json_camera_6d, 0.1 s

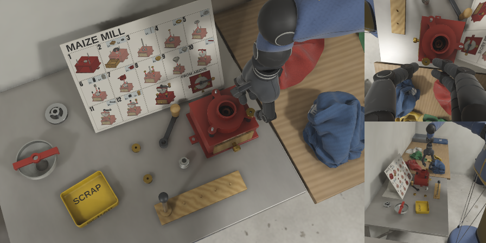R 187 -44 1140, 0 40 92, -45 -82 36, 31, tips 0 -27 176, 15 26 178, -15 26 178. Base. Camera 1213, -1 -40 -92
{"arm": {"position": [0.187, -0.044, 1.140], "rotation": [-0.894, 0.412, -0.176, -0.448, -0.818, 0.362], "gripper": 0.031, "thumb": [0.000, -0.027, 0.176], "index": [0.015, 0.026, 0.178], "middle": [-0.015, 0.026, 0.178]}, "base": [0.000, 0.000, 0.000]}

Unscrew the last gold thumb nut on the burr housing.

{"arm": {"position": [0.187, -0.036, 1.158], "rotation": [-0.909, 0.382, -0.164, -0.416, -0.831, 0.368], "gripper": 0.031, "thumb": [0.000, -0.027, 0.176], "index": [0.015, 0.026, 0.178], "middle": [-0.015, 0.027, 0.178]}, "base": [0.000, 0.000, 0.000]}
